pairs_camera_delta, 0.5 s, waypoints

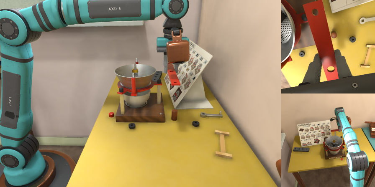R 117 -91 724, 2 90 43, 100 0 -5, 28. Base. Camera 455, -2 -90 -43

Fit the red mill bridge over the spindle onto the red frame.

position x=-136 y=-78 z=+84 rotation rx=+0.1 ry=-0.2 rz=+0.1 grip=-10 | base forward=+0 left=+0 turn_left=+0.0
